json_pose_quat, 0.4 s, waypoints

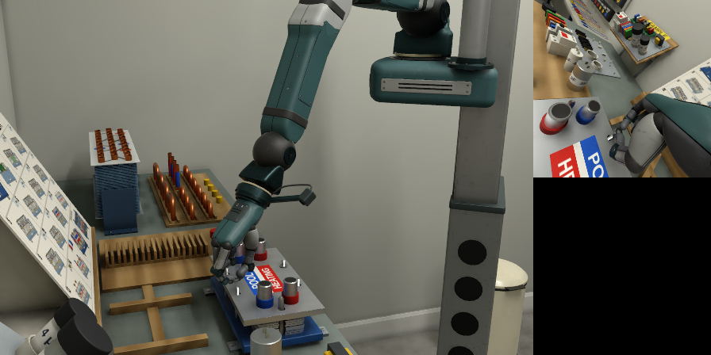R 276 619 79, 2 5 -100, 35 94 5, 3, tips 18 34 106, 18 58 108, 7 44 65. Base. Camera -93 1444 526, 34 -90 -28, -94 -35 0
{"arm": {"position": [0.276, 0.619, 0.079], "rotation": [0.004, 0.178, 0.984, 0.024], "gripper": 0.003, "thumb": [0.018, 0.034, 0.106], "index": [0.018, 0.058, 0.108], "middle": [0.007, 0.044, 0.065]}, "base": [0.000, 0.000, 0.000]}

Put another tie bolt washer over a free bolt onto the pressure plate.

{"arm": {"position": [0.276, 0.618, 0.074], "rotation": [0.004, 0.179, 0.984, 0.024], "gripper": 0.000, "thumb": [0.018, 0.036, 0.105], "index": [0.018, 0.055, 0.106], "middle": [0.007, 0.044, 0.067]}, "base": [0.000, 0.000, -0.001]}
